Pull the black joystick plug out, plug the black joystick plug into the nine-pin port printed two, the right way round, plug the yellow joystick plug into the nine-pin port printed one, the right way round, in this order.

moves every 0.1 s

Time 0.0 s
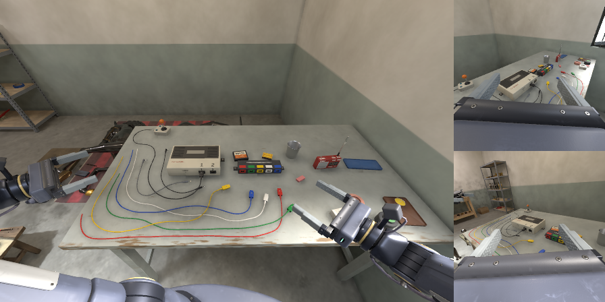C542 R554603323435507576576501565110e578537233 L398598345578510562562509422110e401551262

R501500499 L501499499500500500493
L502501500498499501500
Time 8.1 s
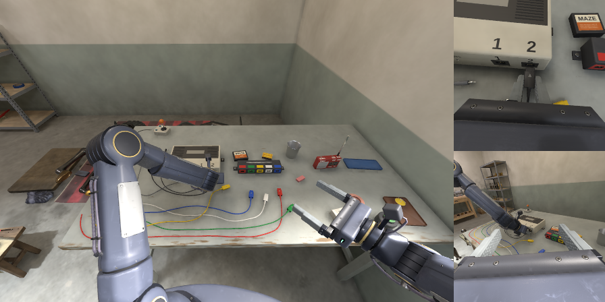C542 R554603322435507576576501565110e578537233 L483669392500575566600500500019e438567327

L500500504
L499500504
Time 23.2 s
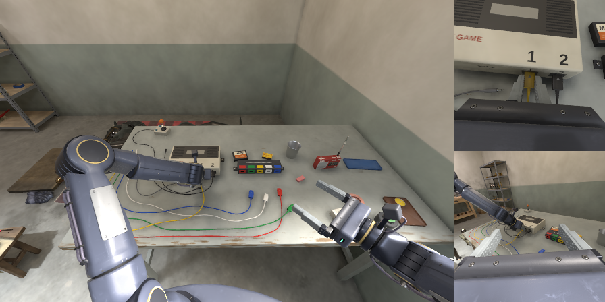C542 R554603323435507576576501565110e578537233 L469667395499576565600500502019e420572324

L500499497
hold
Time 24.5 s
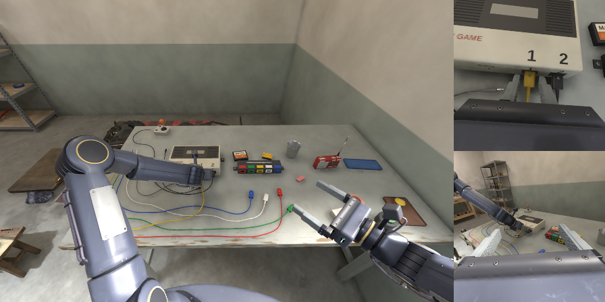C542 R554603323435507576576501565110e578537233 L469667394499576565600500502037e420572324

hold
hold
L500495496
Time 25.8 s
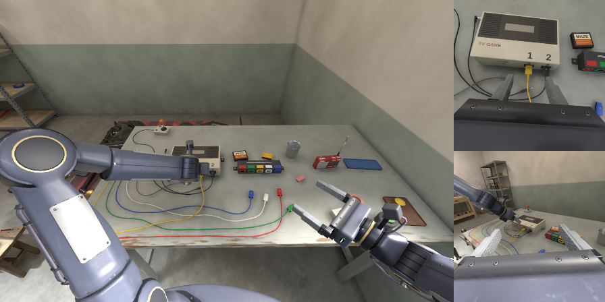C542 R554603323435507576576501565110e578537233 L470643381499575566600500502059e420553305

L500496498
hold
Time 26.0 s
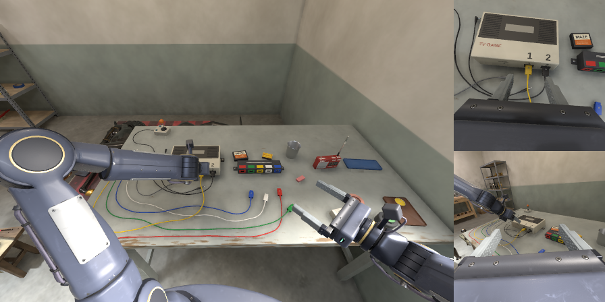C542 R554603323435507576576501565110e578537233 L470643381499576566600500502059e420553304

hold
hold
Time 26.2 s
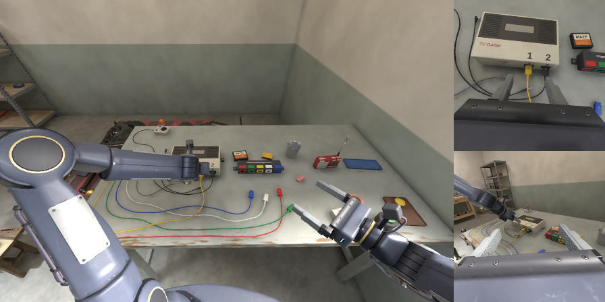C542 R554603323435507576576501565110e578537233 L470643381499576566600500502059e420553304

hold
hold
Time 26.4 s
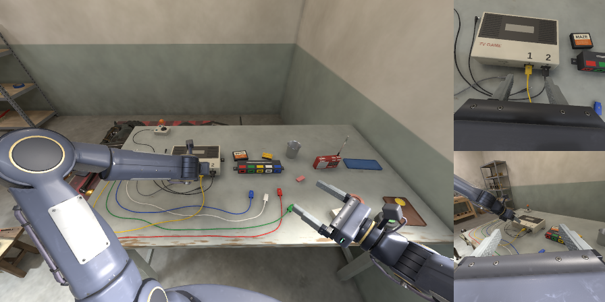C542 R554603323435507576576501565110e578537233 L470643381499576566600500502059e420553304

hold
hold
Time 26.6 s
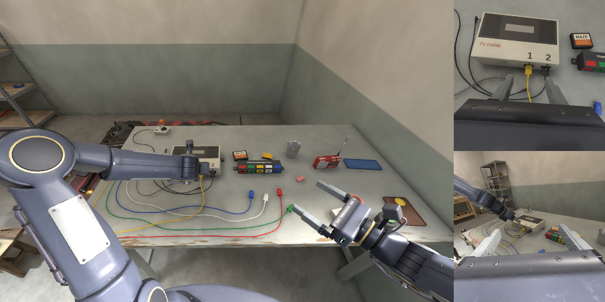C542 R554603323435507576576501565110e578537233 L470643381499576566600500502059e420553304

done
